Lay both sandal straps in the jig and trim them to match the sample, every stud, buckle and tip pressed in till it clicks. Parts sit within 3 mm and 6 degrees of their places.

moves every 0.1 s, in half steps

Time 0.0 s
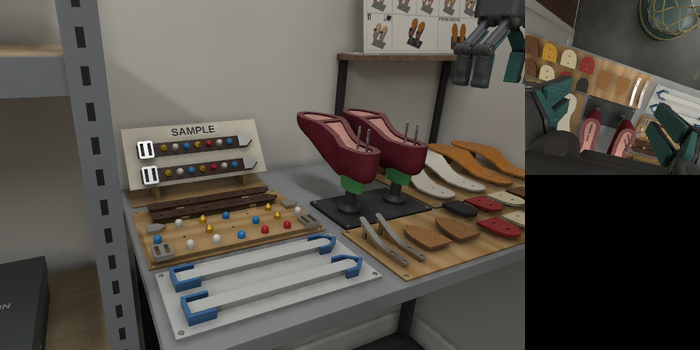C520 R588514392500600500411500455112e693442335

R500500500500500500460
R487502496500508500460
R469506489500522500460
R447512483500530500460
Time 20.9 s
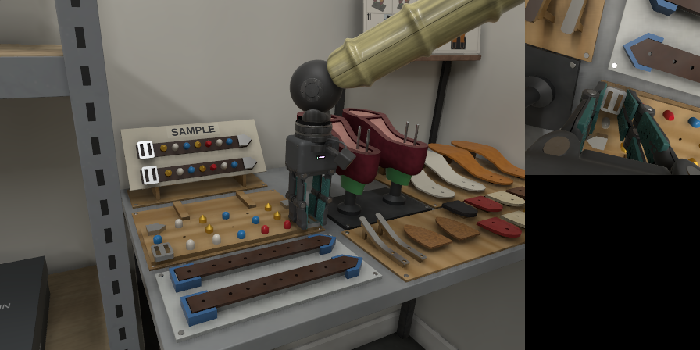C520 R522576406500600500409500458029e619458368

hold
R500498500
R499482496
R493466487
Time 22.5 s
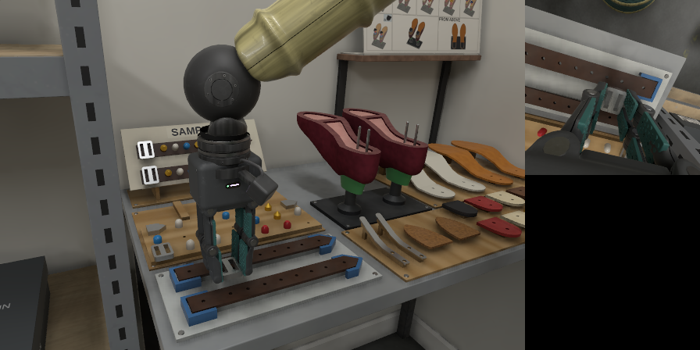C520 R487569356501600501409501458028e587444356

R462504447e459498485
R474508464
R487510482
R497508494
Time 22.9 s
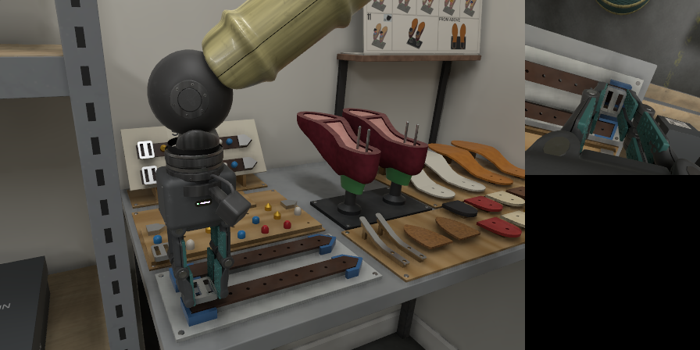C520 R481571347500600501409501458028e580444353

hold
hold
hold
R499504501499498501500
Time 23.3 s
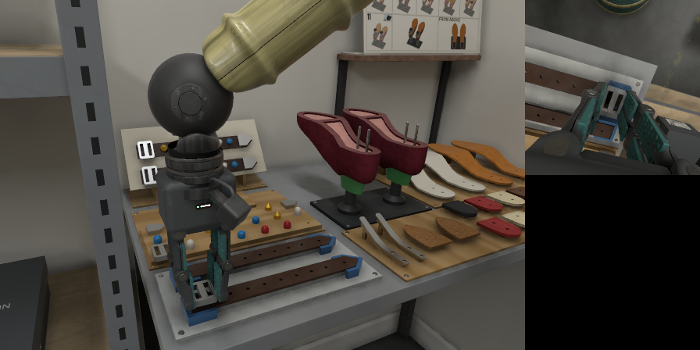C520 R481571347500600501409501458028e580444353

R499508501499494501500
R500510503
R500512500
R500522500
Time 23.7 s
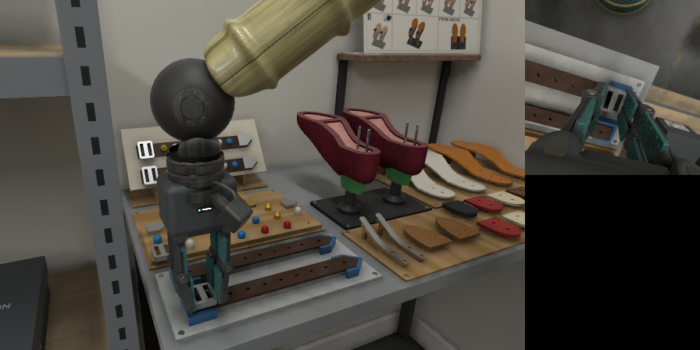C520 R481573348499600501410500456028e580446354

R500534500
R500536500
hold
R500522500
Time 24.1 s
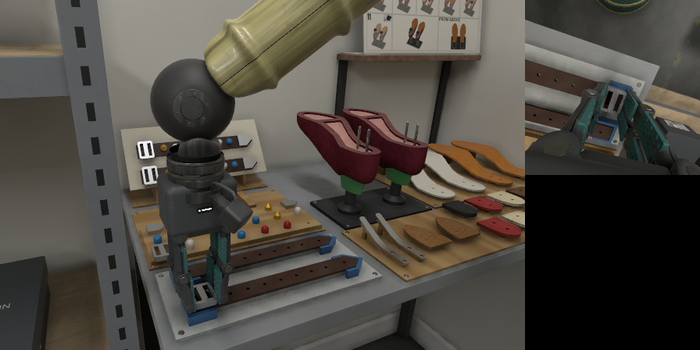C520 R481573348499600501410500456028e579446354

R500510500e501508504
R500508500
hold
hold
R500502500
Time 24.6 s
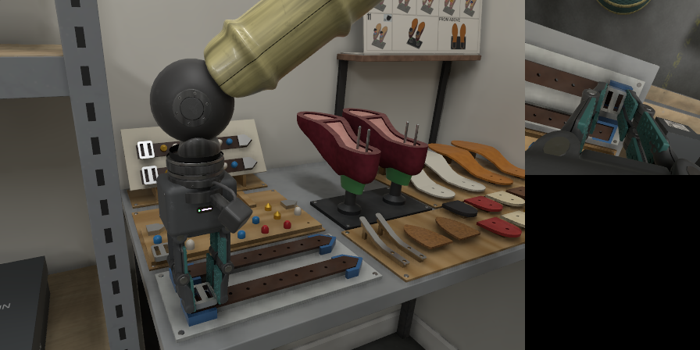C520 R481573348500600500410500456028e580446354

R500496500
R501494499
hold
R500498500
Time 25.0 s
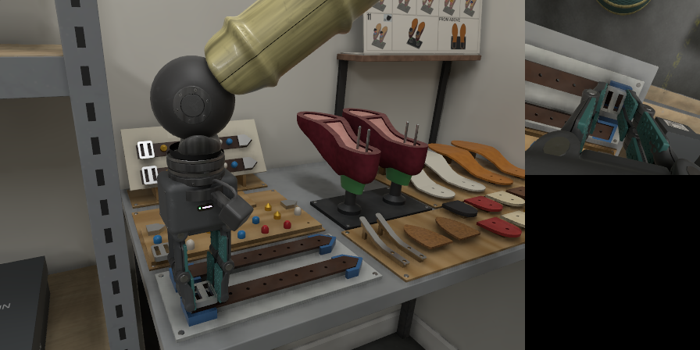C520 R481572347500600500410500456028e580445354

hold
hold
hold
hold
R500504500
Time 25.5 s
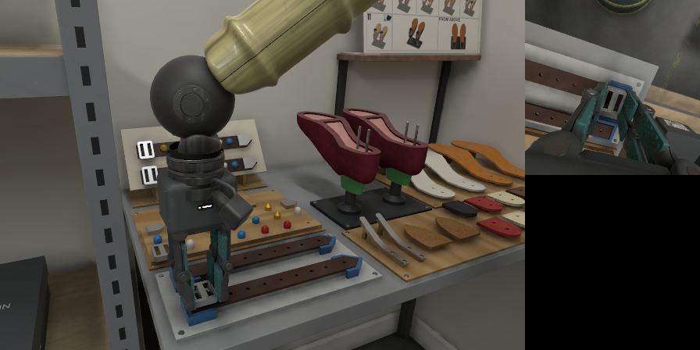C520 R481572348500600500410500456028e580445354

R500508500
R500514500
R500522500
R499528501
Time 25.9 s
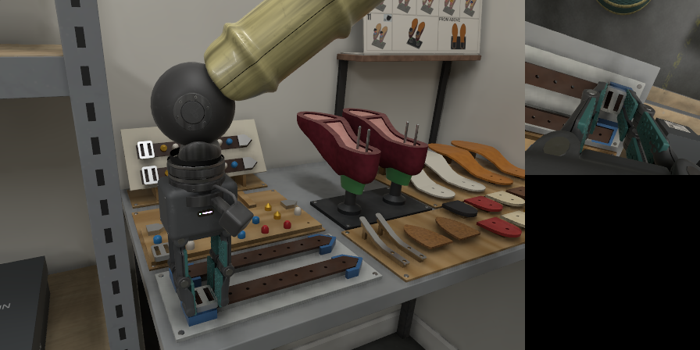C520 R482574347500600501410500456028e579446354

R499530501
R499528501
R500516503e502514507
R500504503
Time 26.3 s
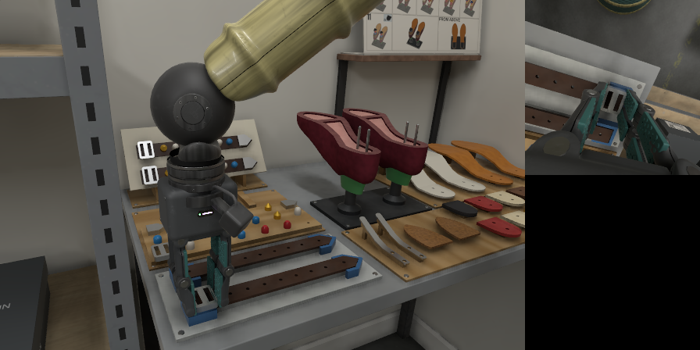C520 R482574347500600501410500456028e579446354

R500500503
hold
R499500501
hold
R499500501500500500510
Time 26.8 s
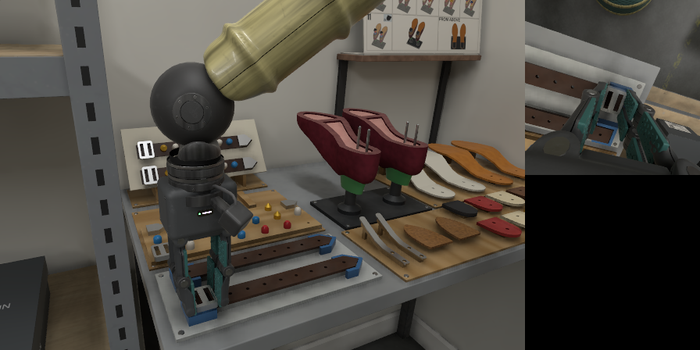C520 R482574347500600500410500456028e580446354

R499500501500500500508
hold
hold
R500498500
R496488507
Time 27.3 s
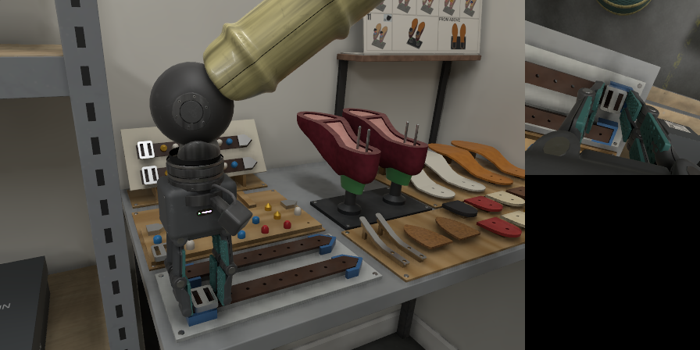C520 R481573348500600500410500456037e580446354

R489476517
R475480537500502500500
R460490556e486528512
R449498570e478542515
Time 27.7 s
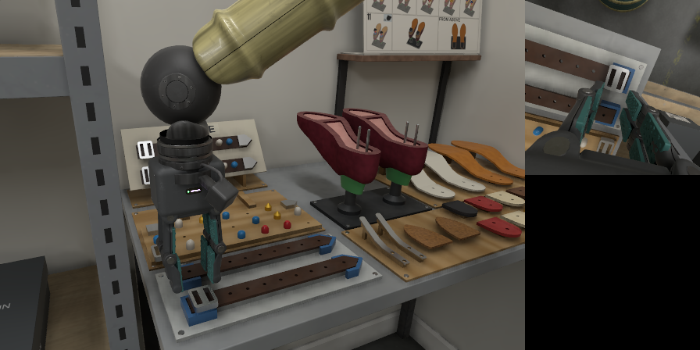C520 R476570355500600500410500457037e578448355

R446502576e472544512
R448502577e465544508
R450504574501502501500e466544506
R459514560e468542505
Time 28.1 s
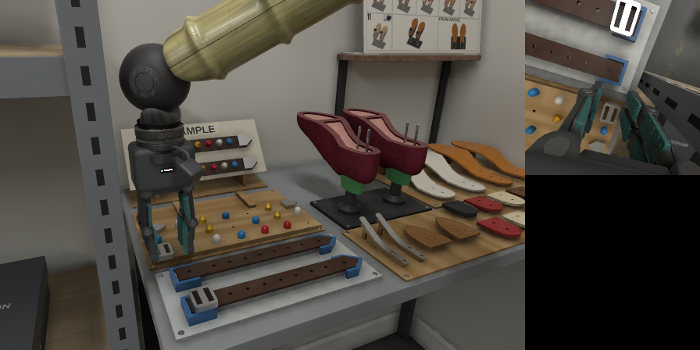C520 R465570372500600500410500457037e571459357

R472522540e475534503
R485524519e483524503
R494520506503502500500
R500514500
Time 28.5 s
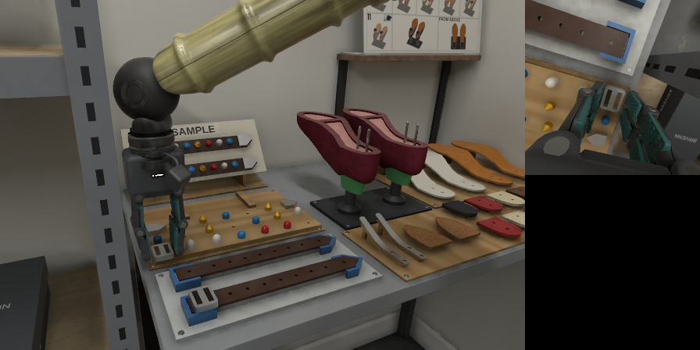C520 R461575377500600500409500458037e567464358

R501506499
hold
R500500500
hold
hold
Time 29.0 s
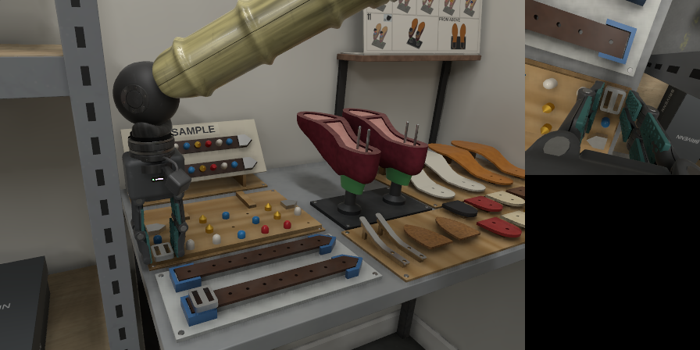C520 R461576377500600501409501458037e567464358

R500500500500500500463
hold
hold
hold
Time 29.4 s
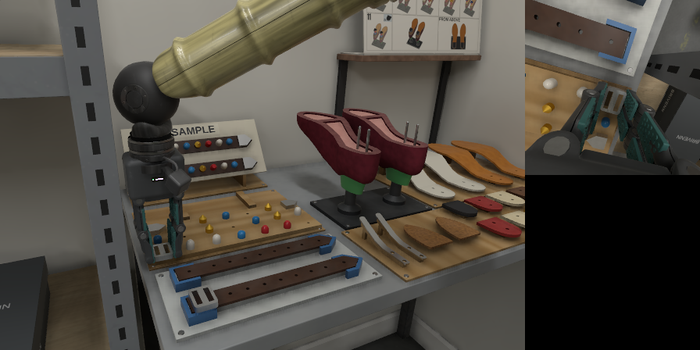C520 R461576377500600501409501458029e567464358

R500498500
R503484497
R507472493
R524472476
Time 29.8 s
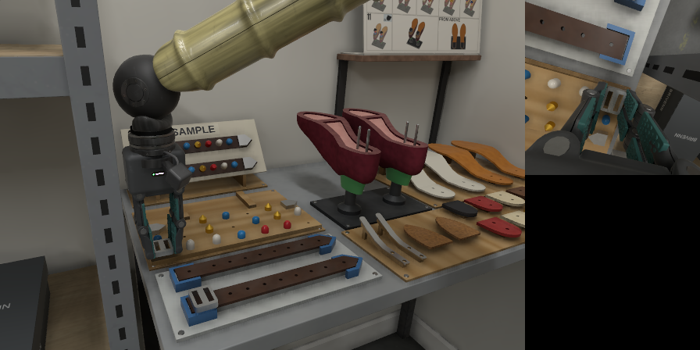C520 R462572377500600501409501458028e568462357

R540482458e537462499
R547490451e540466502
R546496452
R535502461
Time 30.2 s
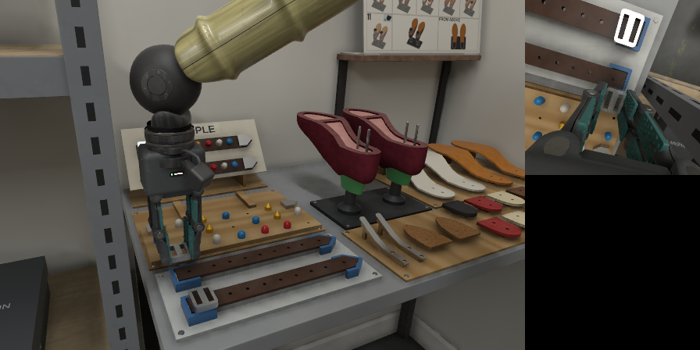C520 R471570367500600501409500458028e576454357

R525506474
R512506487
R504506496
hold
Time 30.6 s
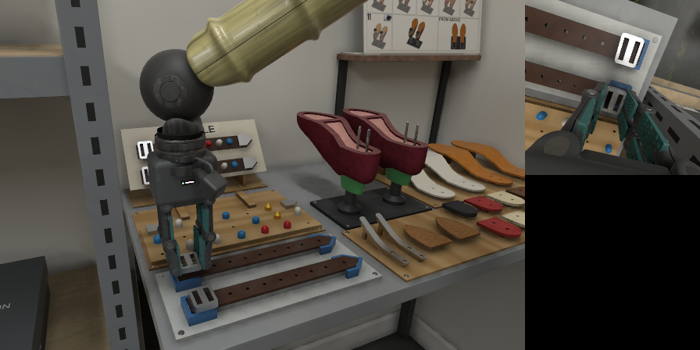C520 R474571363500600501409500458028e577452356

hold
R500500500
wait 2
R500504500500498500500
R500508500500496500500
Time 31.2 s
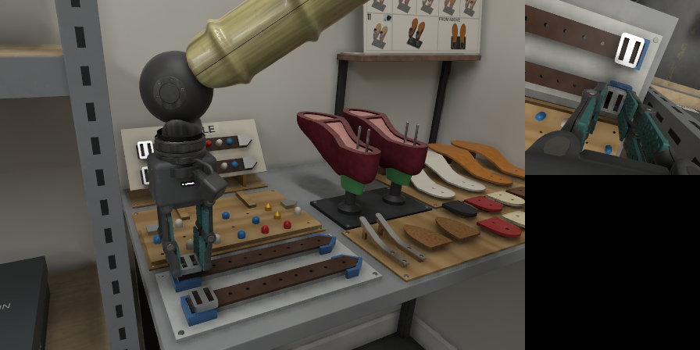C520 R474572363500600501409500458028e577452356

R500510500500496500500
R500512500
R499522499e496518507
R499534499
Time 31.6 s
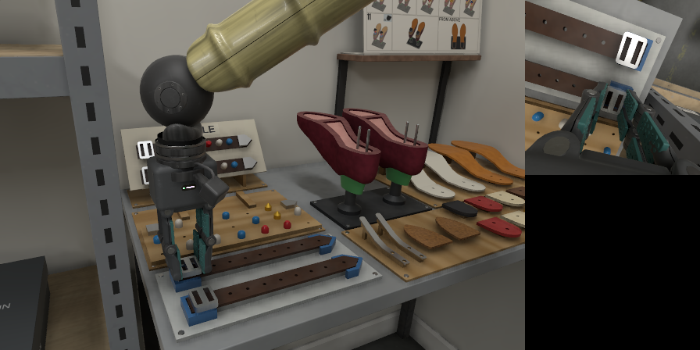C520 R474573363500600501410501456028e577453357

R500538500
R500536500
R500524500
R500512500
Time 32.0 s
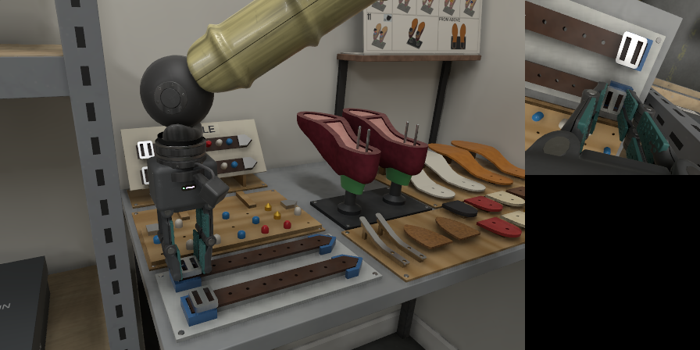C520 R474573363500600501410500456028e577453357

R500508500
hold
hold
R500502500
R500496500
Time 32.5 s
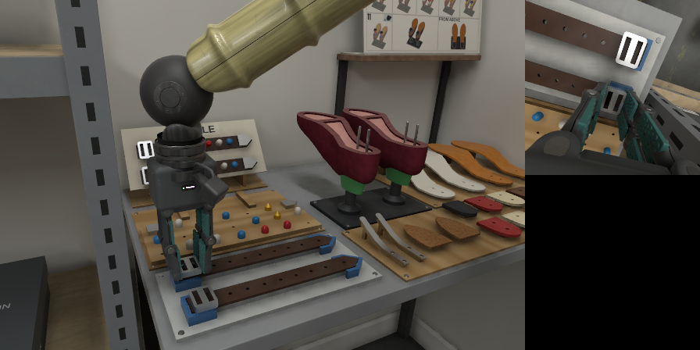C520 R474573363500600501410501456028e577453357

hold
R499494499
hold
hold
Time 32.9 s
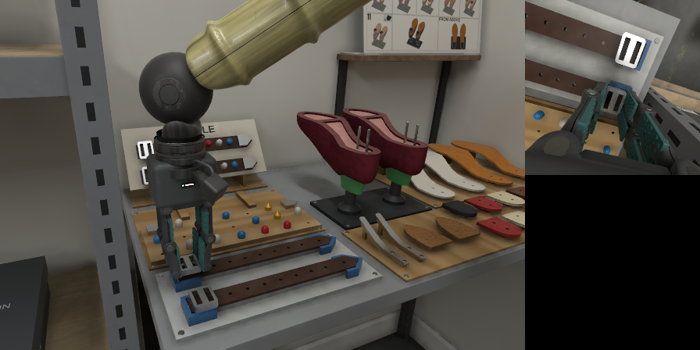C520 R474572363500600501410501456028e577452357

hold
R503502500
R503504500499500501500
R500508500
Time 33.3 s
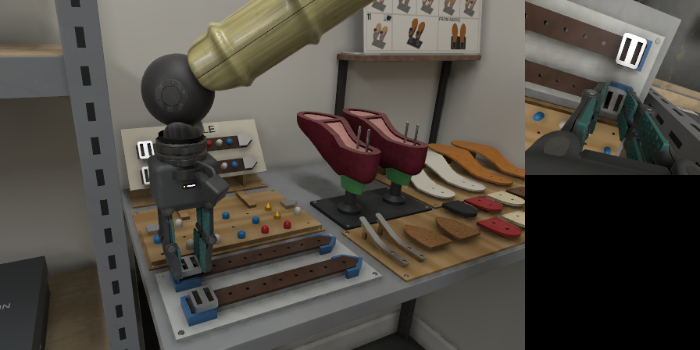C520 R474572363500600500410500456028e578453357

R500514500
R499522499
R500528500e492518506
R499530501
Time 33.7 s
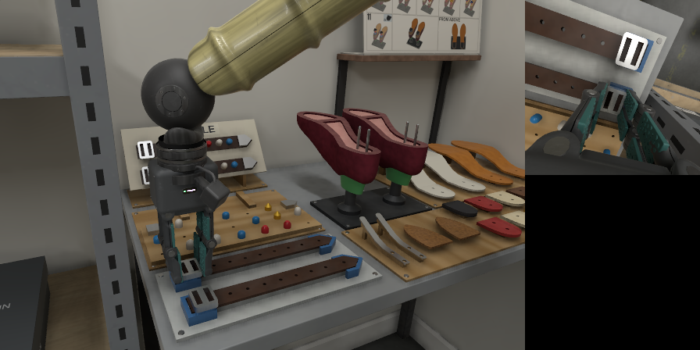C520 R474574363499600501410500456028e577453357

hold
R499516501
R499504501
R499502501
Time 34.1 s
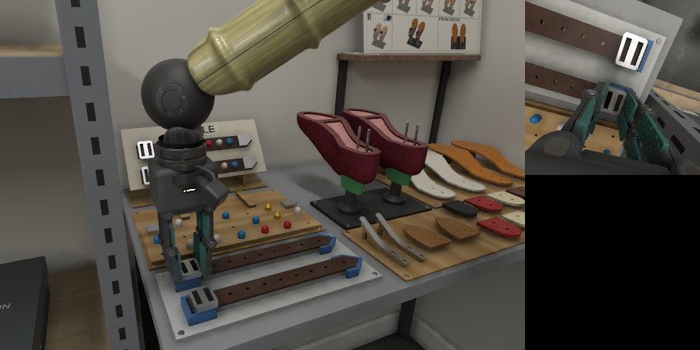C520 R474574363500600500410500456028e577454357

hold
R499500501500500500500
hold
hold
R499500501500500500510
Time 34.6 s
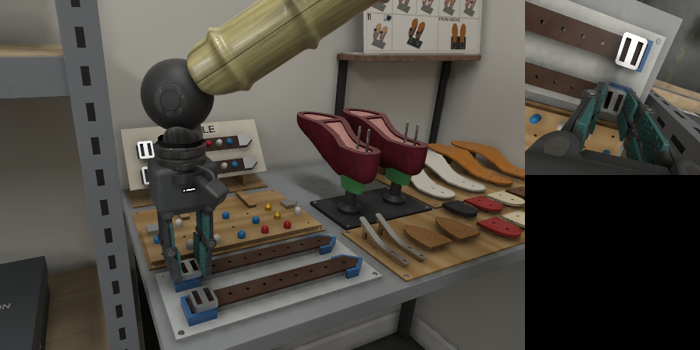C520 R474574363500600500410500456028e577454357

R499500501500500500506
hold
hold
hold
R501490501
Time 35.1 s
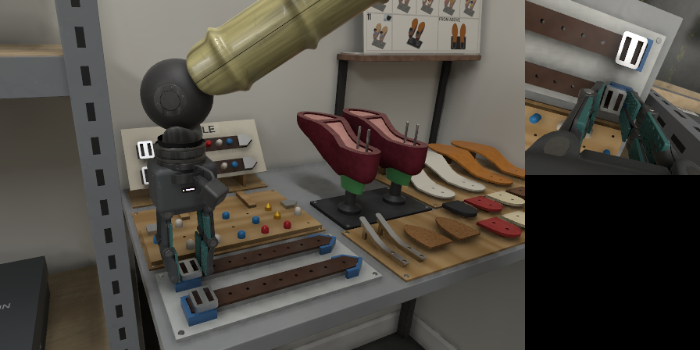C520 R474574363500600500410500456035e577454357

R502476507
R502470527501522501500e511488500
R504480554500556500500e506490497
R504492576500578500500e496496496
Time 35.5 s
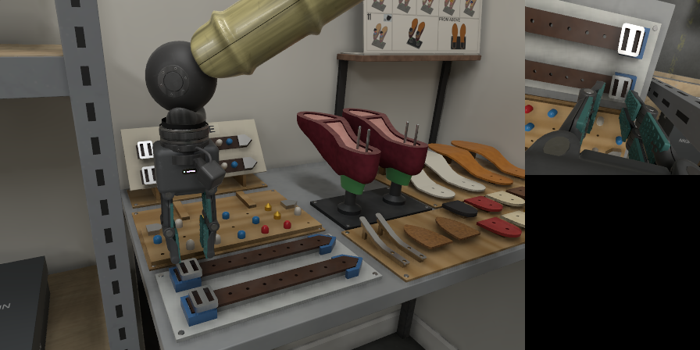C520 R475569369500600500403500474035e579451357

R503498586500584500500e490500496
R503498589500584500500e486504497
R503498592500584500500e483508497
R505502593500584500500e480512498
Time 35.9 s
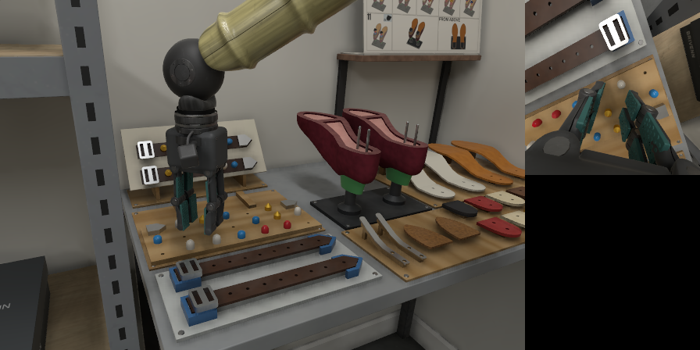C520 R475568389500600500407500538035e576453356

R506504589501584499500e477516498
R506514572501584499500e473518496
R504528548503582500500e470514493
R500532525503562500500
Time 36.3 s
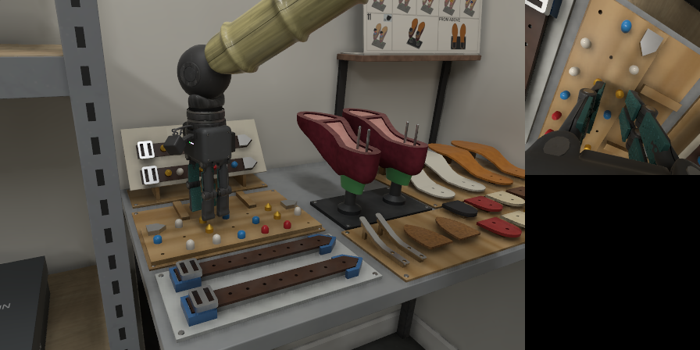C520 R477571405500600500448500585035e570456356

R499526507
R500516500500506500500
R501508499500500500500
R500504500
